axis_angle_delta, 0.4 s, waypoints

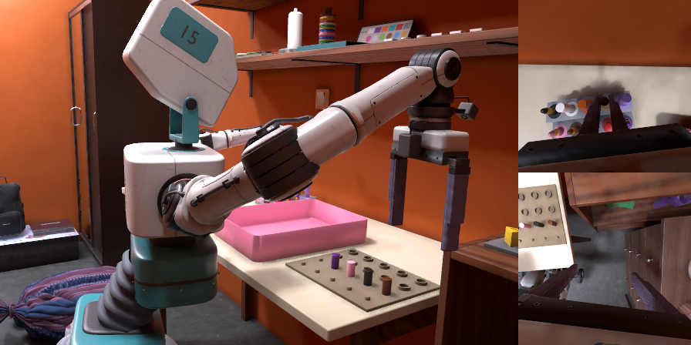R 389 -470 246, 0 0 -100, 0 -100 0, 128. L 618 595 102, 46 21 -86, 42 -91 0, 19. Base. Camera -86 -1075 463, 30 94 -17, 95 -30 2

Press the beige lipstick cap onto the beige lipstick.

right position: 0.0 0.0 0.1
left position: 0.0 0.0 -0.3; rotation: -0.46 0.88 -0.11 0.6; gripper: 3.9
base: 0.0 0.0 0.0
